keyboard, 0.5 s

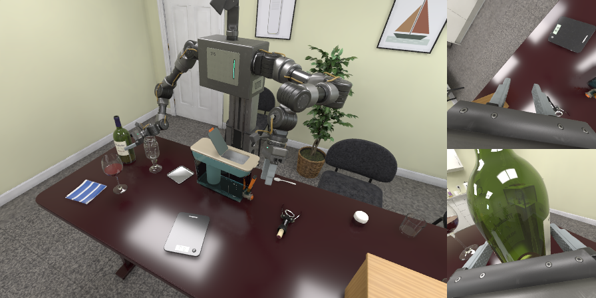R -639 843 1241, -81 21 -55, -56 0 83, 110. L 156 533 587, -20 89 -40, -9 39 92, 46. Base. Camera 1722, 1 57 82, 100 -2 0

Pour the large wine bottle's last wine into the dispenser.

R> a2 s1 x40
